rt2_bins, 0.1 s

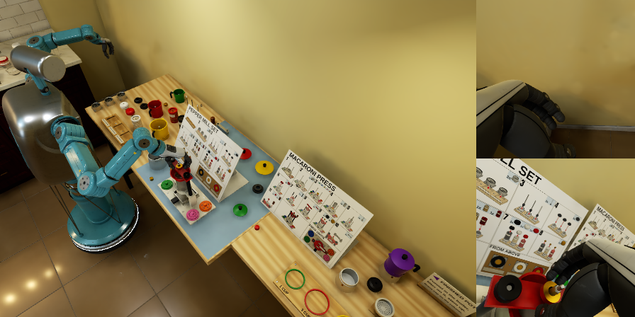R 375 -643 228, 0 -1 -100, 87 -49 0, 35, tips 15 22 124, 24 71 126, 6 71 125. L 539 477 206, 0 0 -100, -75 -66 -1, 33, tips 15 -23 124, 24 -71 125, 6 -71 125. Base. Camera 50 -1442 1199, 42 52 -75, 77 -63 0

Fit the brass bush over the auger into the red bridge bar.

0 128 128 130 127 127 129 163 128 128 128 128 128 128 128 128 128 128 128 128 128 128 128 168 128 128 128 128 128 128 128 128 128 128 128 128
